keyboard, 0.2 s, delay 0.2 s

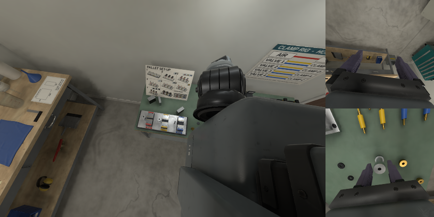R 478 930 269, 0 100 -1, -16 -1 -99, 44. L -247 693 -442, -39 91 -15, -3 -18 -98, 94. Base. Head -80 69. Camera 997, 0 93 36, 100 0 0

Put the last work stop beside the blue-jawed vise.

-
